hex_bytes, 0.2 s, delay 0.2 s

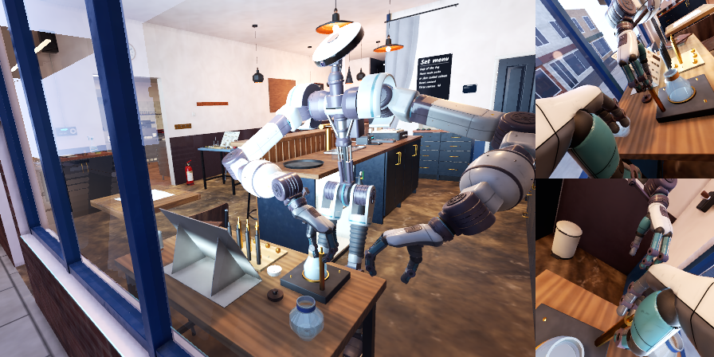R 151 458 852, 1 100 -4, 70 -4 -71, 21, tips 21 37 154, 33 79 154, 9 79 154. L 313 446 709, -26 96 5, 95 26 -19, 68, tips 21 -14 153, 34 -102 155, 9 -102 154. Base. Camera 1338, -1 22 98, 100 6 0

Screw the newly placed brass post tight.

7FA7FA80980983541DD1C8008008008008008008008008008008008008008008006DE800800800800800800800800800800800800
